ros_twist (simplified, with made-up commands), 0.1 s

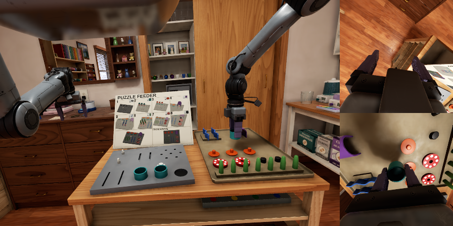R 369 -432 84, 0 0 -100, -100 8 0, 45. L 543 326 193, 28 8 -96, 30 -95 1, 94. Base. Camera -300 -102 361, 97 -6 -23, -8 -99 -8

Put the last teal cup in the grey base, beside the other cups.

right_twist: {linear: {x: -0.122, y: 0.204, z: 0.002}, angular: {x: -0.02, y: -0.04, z: 0.06}}
right_gripper: {position: 0.037}
left_twist: {linear: {x: 0.000, y: 0.000, z: 0.000}, angular: {x: 0.00, y: 0.00, z: 0.00}}
left_gripper: {position: 0.094}
cmd_vel: {linear: {x: 0.000, y: 0.000}, angular: {z: 0.00}}
